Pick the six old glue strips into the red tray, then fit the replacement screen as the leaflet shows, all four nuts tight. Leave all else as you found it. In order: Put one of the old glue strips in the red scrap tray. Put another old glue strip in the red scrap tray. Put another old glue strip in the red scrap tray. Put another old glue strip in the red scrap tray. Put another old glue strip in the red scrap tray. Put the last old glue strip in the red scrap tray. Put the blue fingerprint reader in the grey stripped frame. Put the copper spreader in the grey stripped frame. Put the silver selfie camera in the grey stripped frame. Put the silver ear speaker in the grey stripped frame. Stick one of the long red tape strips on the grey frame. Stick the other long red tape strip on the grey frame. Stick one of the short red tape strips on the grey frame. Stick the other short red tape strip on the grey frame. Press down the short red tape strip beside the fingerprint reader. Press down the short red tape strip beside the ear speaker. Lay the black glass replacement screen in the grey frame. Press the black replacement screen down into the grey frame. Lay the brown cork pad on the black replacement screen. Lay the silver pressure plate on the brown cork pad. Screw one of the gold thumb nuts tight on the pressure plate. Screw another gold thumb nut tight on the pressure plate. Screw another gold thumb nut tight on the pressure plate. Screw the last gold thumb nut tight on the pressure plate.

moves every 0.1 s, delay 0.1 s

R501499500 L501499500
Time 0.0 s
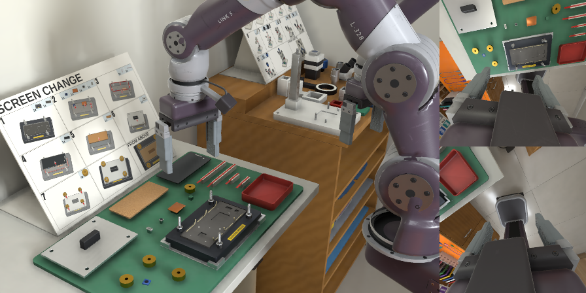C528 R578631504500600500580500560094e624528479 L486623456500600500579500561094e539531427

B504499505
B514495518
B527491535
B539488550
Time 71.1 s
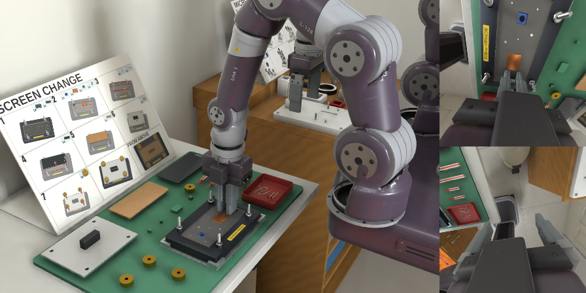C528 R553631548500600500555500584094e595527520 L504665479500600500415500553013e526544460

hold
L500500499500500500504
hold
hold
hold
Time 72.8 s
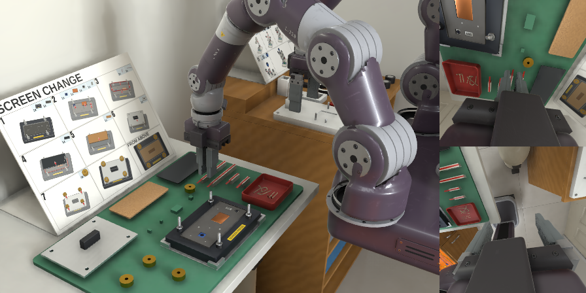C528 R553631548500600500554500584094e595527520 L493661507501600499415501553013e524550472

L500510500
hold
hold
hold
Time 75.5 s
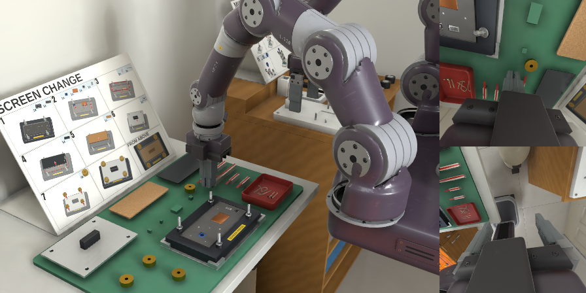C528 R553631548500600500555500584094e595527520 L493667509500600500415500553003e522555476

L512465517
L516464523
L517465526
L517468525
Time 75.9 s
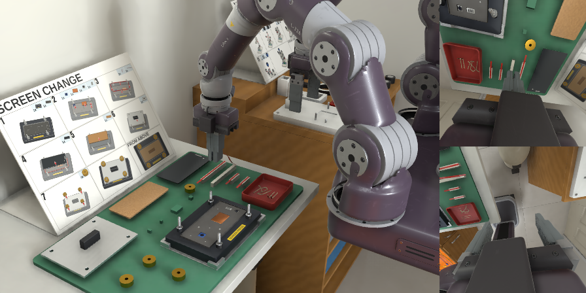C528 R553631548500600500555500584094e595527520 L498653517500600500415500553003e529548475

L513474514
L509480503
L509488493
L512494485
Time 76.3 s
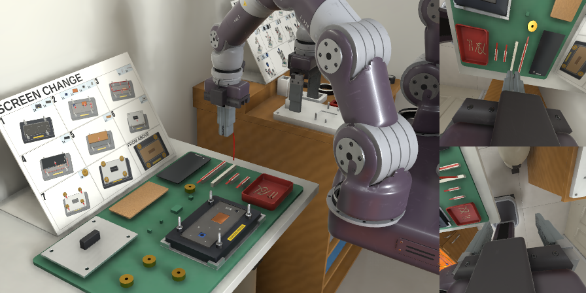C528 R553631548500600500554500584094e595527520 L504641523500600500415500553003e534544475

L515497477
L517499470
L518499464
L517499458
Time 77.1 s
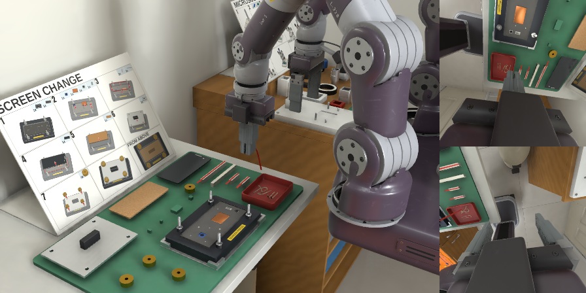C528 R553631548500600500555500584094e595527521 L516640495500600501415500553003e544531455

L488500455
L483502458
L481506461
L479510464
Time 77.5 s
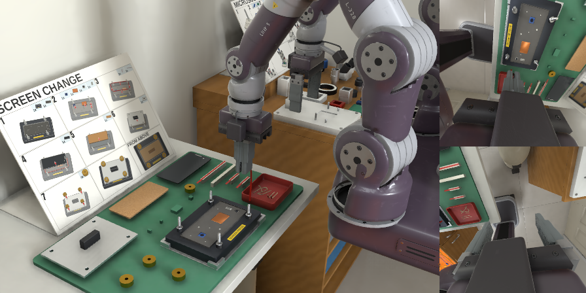C528 R553631548500600500555500584094e595527521 L511640475501600501415500553003e544529445

L479515467
L481519470
L484520474
L486520477
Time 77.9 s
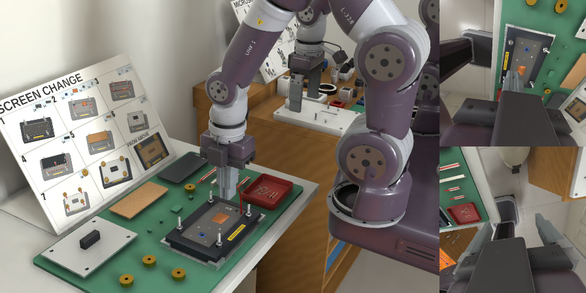C528 R553631548500600500555500584094e595527520 L502646461501600501415501553003e537531442

L489520482
L492520487
L495519491
L497517494
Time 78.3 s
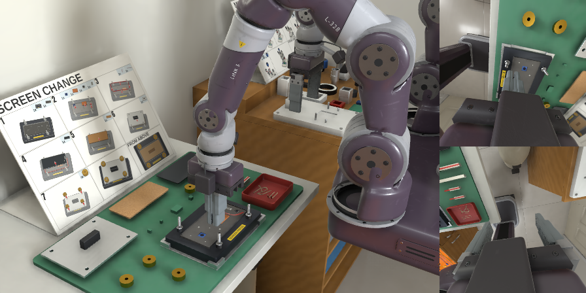C528 R553631548500600500555500584094e595527520 L497656453501600500415501553003e528536442

L498514496
L499510497
L499506498
L499503499
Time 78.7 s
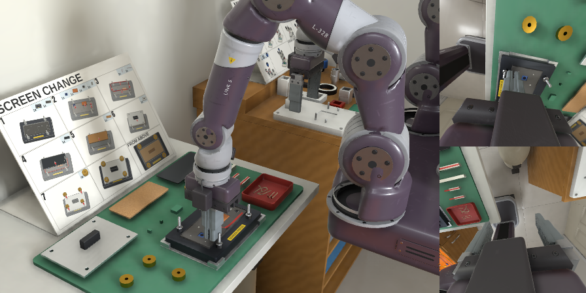C528 R553631548500600500555500584094e595527520 L496662451501600500415501553003e523540442

L500501499
hold
hold
L501499500500500500510
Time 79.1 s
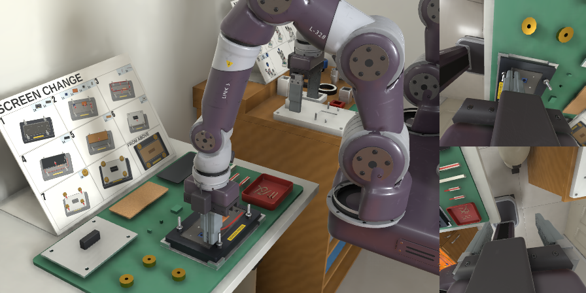C528 R553631548500600500555500584094e595527520 L496663450500600500415500553003e522541442

L501499500500500500505
L502498499
L503493499
L501487502
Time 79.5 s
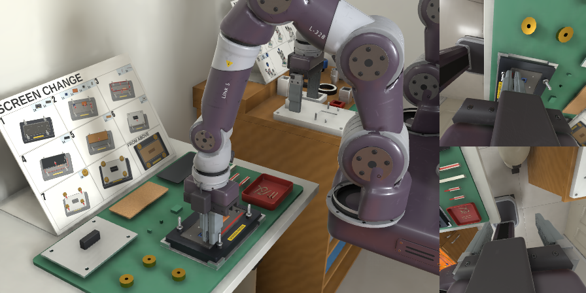C528 R553631548500600500555500584094e595527521 L496663450500600500415500553006e522541442

L499482512
L497481525
L494487537
L493495545500500500507
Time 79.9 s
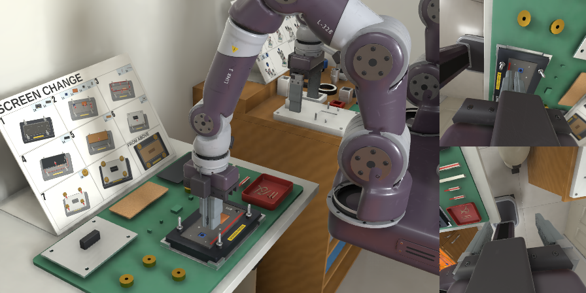C528 R553631548500600500555500584094e595527521 L495656456500600500415500553006e527537444

L493499549
L493500550
L493499549
L493499549
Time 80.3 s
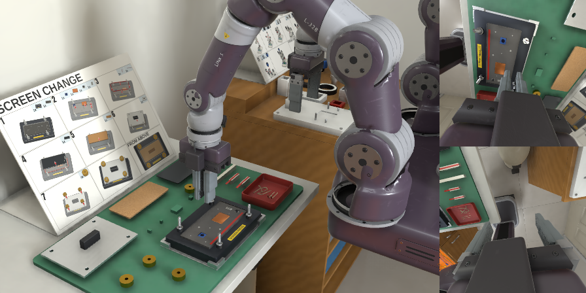C528 R553631548500600500555500584094e595527520 L492655477500600499415501553013e525540455

L493500549
L493501549
L494504546
L495509540
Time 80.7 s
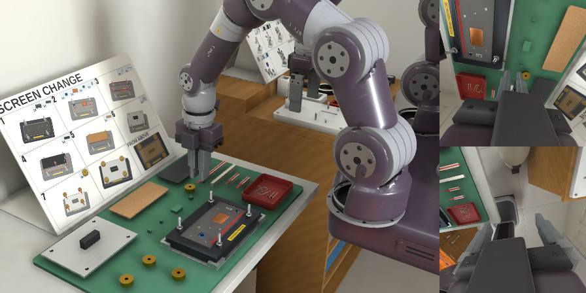C528 R553631548500600500555500584094e595527520 L488655498500600499415501553013e523547466

L496515527
L498520514
L499517506
L500511502
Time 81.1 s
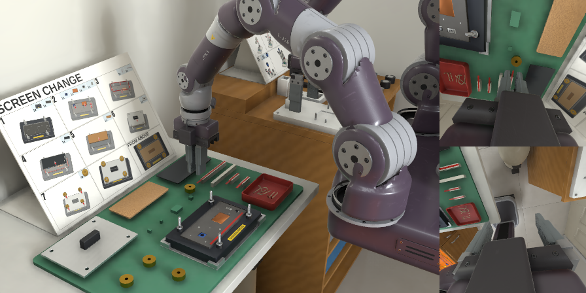C528 R553631548500600500555500584094e595527520 L486662511501600499415501553013e520555475

L501505500
hold
hold
hold
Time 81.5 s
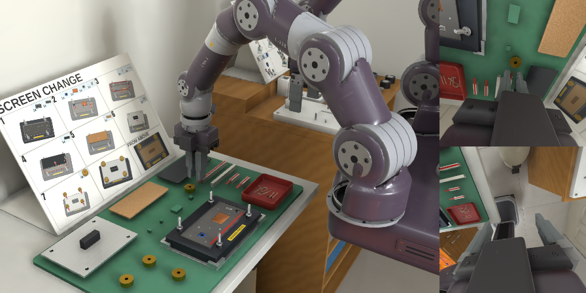C528 R553631548500600500555500584094e595527520 L486665512500600499415500553013e519557476

hold
L501503499500500500497
L501507500
L501510501
L501511501
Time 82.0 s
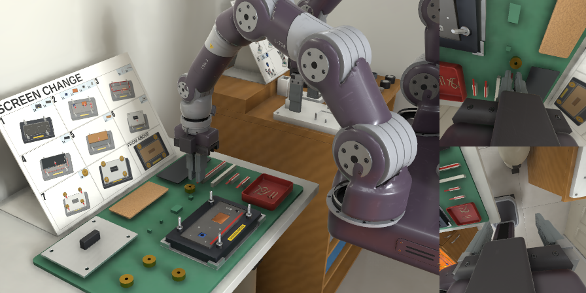C528 R553631548500600500555500584094e595527520 L486667512500600499415501553010e519558477

L501509500
L501506499
L500503499
hold
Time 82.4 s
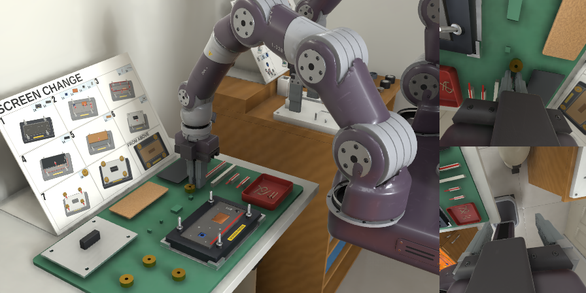C528 R553631548500600500555500584094e595527520 L487671512500600499415501553010e518561478

hold
L501499499500500500490
hold
hold
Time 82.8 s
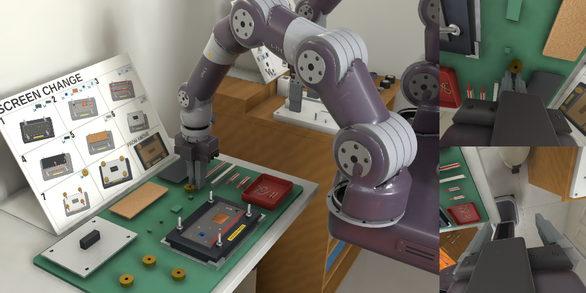C528 R553631548500600500555500584094e595527520 L487671512500600499415501553003e518561478

hold
hold
hold
hold
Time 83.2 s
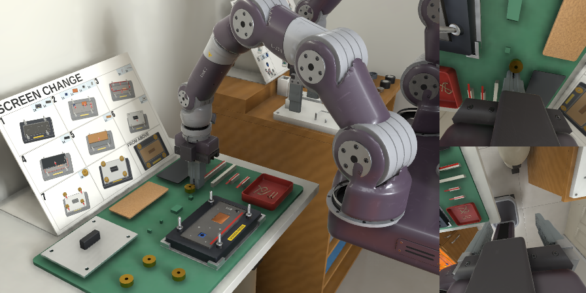C528 R553631548500600500555500584094e595527520 L487671512500600499415501553003e518561478

L501498500
L501496500
L502490501
L503483503
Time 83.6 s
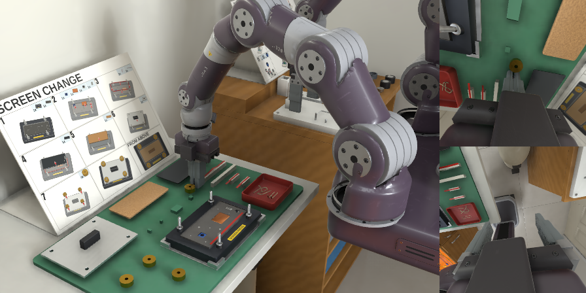C528 R553631548500600500555500584094e595527520 L487671512500600499415501553003e518561478

L505476507
L508470511
L512465518
L515463523
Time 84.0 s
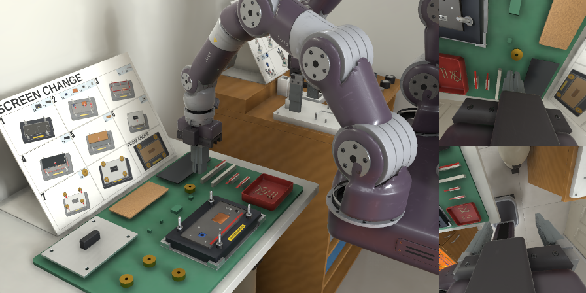C528 R553631548500600500555500584094e595527520 L489661516500600499415500553003e522555477

L517465526
L517468524
L513474515
L508481504
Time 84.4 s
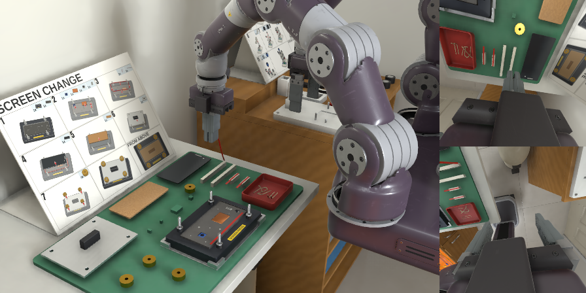C528 R553631548500600500555500584094e595527520 L496645527500600499415500553003e529550478

L507488494
L508493487
L511497480
L512499474
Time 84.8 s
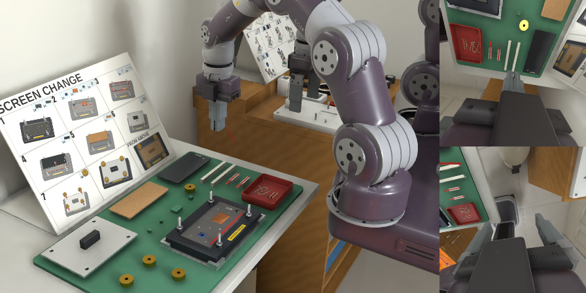C528 R553631548500600500555500584094e595527520 L499640525500600500415500553003e532546476

L511499467500500500500
L509499462
L506500458
L502500455
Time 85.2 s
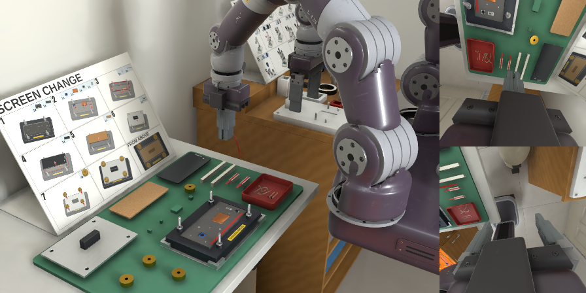C528 R553631548500600500555500584094e595527520 L504640512500600500415500553003e536539467

L496499454
L491499454
L486500457
L482502459
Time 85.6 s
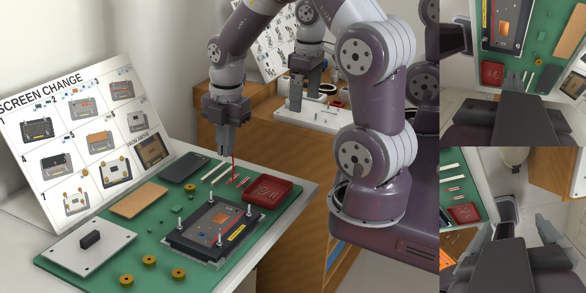C528 R553631548500600500555500584094e595527521 L502640492500600501415500553003e537534455

L480505462
L479509464
L480515467
L482520470
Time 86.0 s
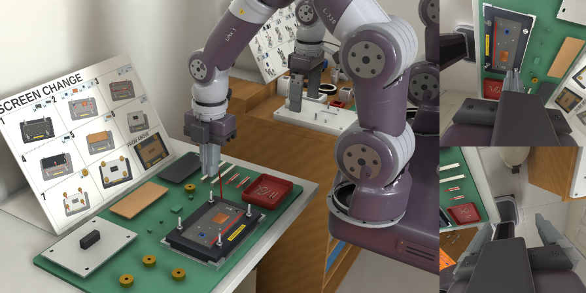C528 R553631548500600500555500584094e595527521 L493642475501600500415500553003e533533449

L484521474
L486520478
L489520483
L492520487
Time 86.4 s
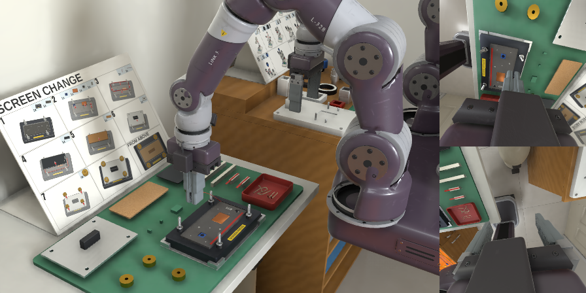C528 R553631548500600500555500584094e595527520 L486651464501600500415501553003e525538446

L495519491
L497516494
L498513496
L499510497
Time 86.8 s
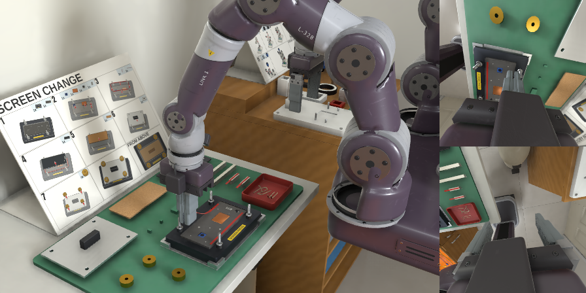C528 R553631548500600500555500584094e595527520 L484660460500600500415500553003e519543446

L500506498
L500503498
hold
hold
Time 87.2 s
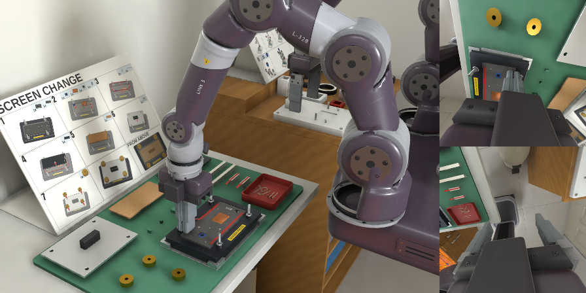C528 R553631548500600500555500584094e595527520 L483663459500600500415500553003e516545447

hold
L501500500500500500510
L501500500500500500505
L499495501
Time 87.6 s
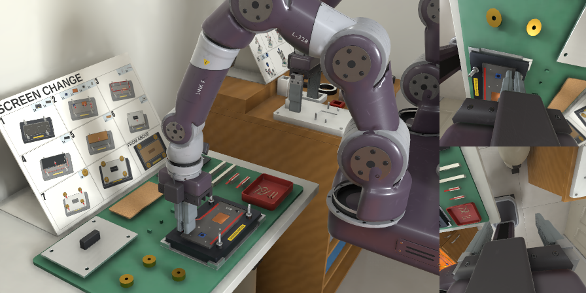C528 R553631548500600500555500584094e595527521 L483664458501600499415501553012e516545447

L500487500
L502476501
L504463504
L510462515
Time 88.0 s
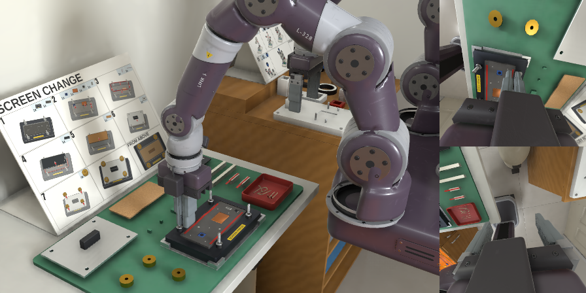C528 R552631548500600500555500584094e595527520 L483658459500600500415500553006e519542446

L518471530
L524483541500500499507
L527493546
L527499548
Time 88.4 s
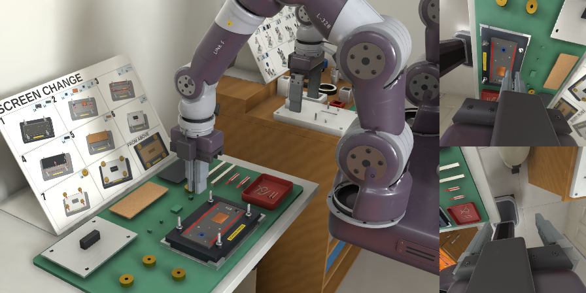C528 R553631548500600500555500584094e595527520 L490645471500600499415500553013e530535448

L527500548
L528500548
L529502548
L525512542
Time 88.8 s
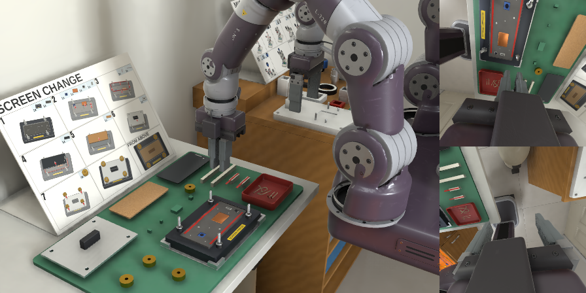C528 R553631548500600500555500584094e595527520 L501645492500600499415501553013e534536458

L519527532
L512535519
L506535508
L502528501
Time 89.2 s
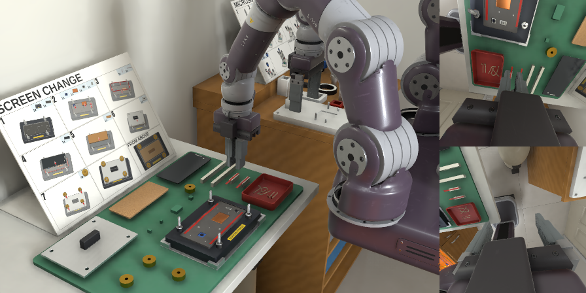C528 R553631548500600500554500584094e595527520 L509655506500600498415501553013e534544470

L501519499
L501510499
hold
hold
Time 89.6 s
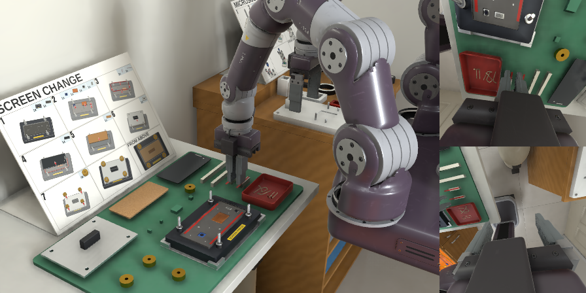C528 R553631548500600500555500584094e595527520 L510665507501600499415501553013e532549474

hold
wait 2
L501506500500500501497
L502511501
L501511501
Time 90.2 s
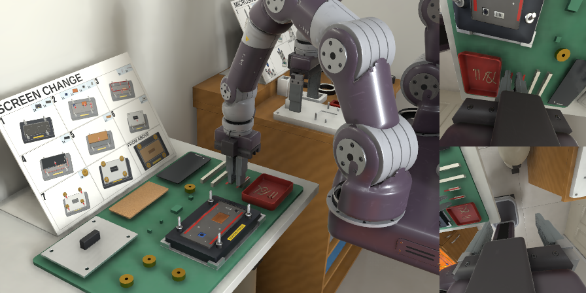C528 R553631548500600500555500584094e595527520 L510666507500600499415500553010e532550475

L500509500
L501505499
L501501499
hold
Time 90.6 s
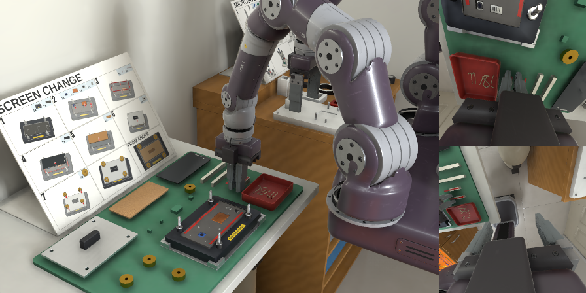C528 R553631548500600500555500584094e595527520 L510670507500600499415500553010e531553477

L500500499501501500490
hold
L500499499500500500500
hold
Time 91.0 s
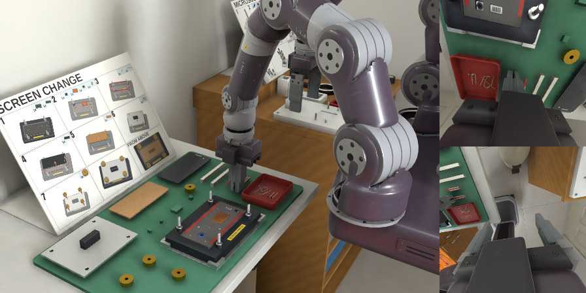C528 R553631548500600500555500584094e595527520 L510670507500600500416500554003e531553477

hold
hold
L501492501
L501484502
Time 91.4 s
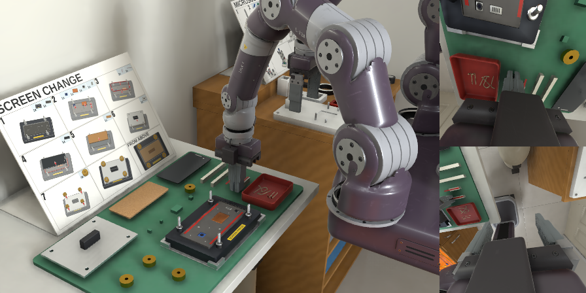C528 R553631548500600500555500584094e595527520 L510670507500600500415500553003e531553477

L502473502500502500500
L501465500500505500500
L496468488500512500500
L489476475500520499500
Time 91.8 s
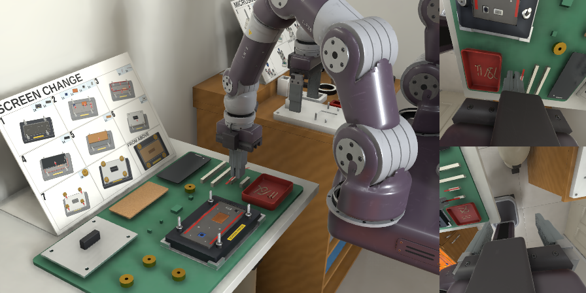C528 R553631548500600500555500584094e595527520 L511659508500600500417500556003e534546473

L484487468499525499500
L482496465499528500500
L483499464499530501500
L484499464499530501500
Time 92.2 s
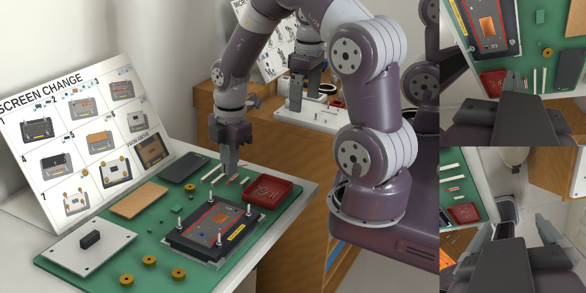C528 R553631548500600500555500584094e595527521 L504653496501600500443500582003e533540463

L484500465499531500500
L483500465499532500500
L484500465499531500500
L484500464499531501500
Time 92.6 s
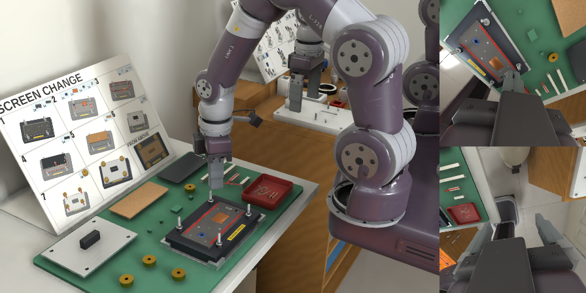C528 R553631548500600500555500584094e595527521 L497653481501600500486500599003e529539455

L483499464499530501500
L483499464499528500500
L482502464499525500500
L483506467499521501500
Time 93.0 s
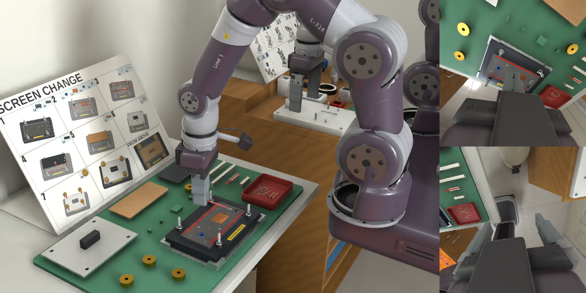C528 R553631548500600500555500584094e595527521 L489653465501600500531499595003e525538447

L487513478499515501500
L491518489499509500500
L495516496
L498512500500501501500
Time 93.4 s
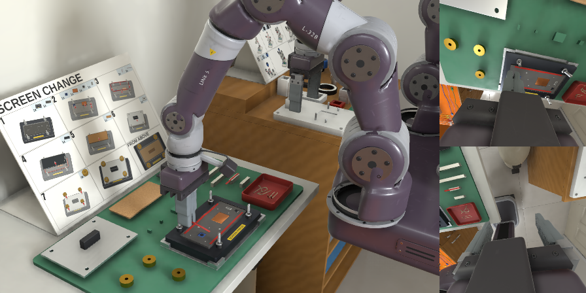C528 R553631548500600500555500584094e595527520 L483658455501600500553500585003e519542444

hold
hold
L501499499
hold
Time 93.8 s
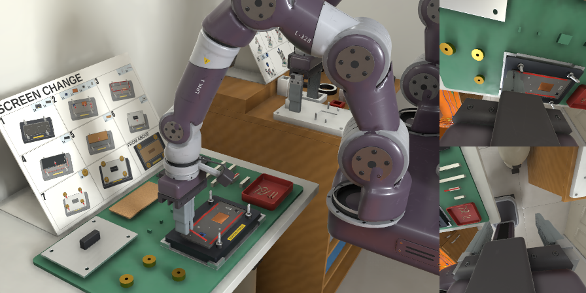C528 R553631548500600500555500584094e595527520 L482662455500600500553500585003e517544444

hold
hold
L502502500
L502506500
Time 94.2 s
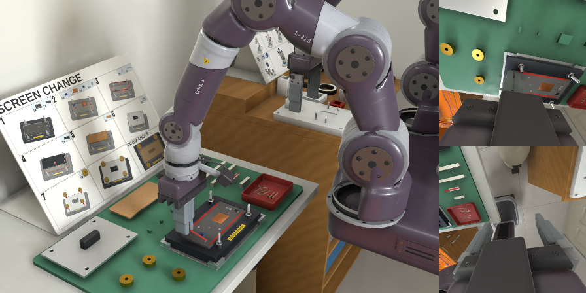C528 R553631548500600500555500584094e595527521 L482662455500600500553500585003e517544444

L502506499
L502505499
hold
L501500500
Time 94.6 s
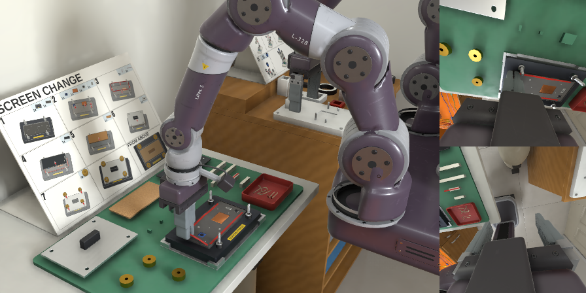C528 R553631548500600500555500584094e595527520 L483665455500600500553500585003e515546445

hold
hold
L501499499500500500510
L501499499500500500506
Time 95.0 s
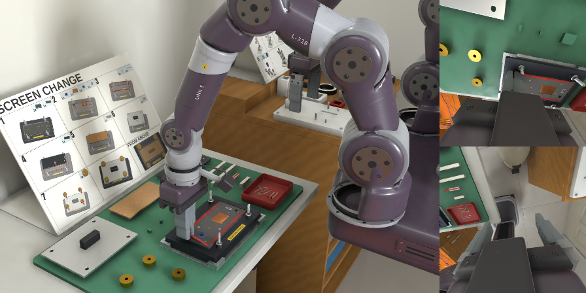C528 R553631548500600500555500584094e595527520 L483665455500600500553500585003e515546445

L501496500
L501490500
L502480502500499500500
L504471507500497500500
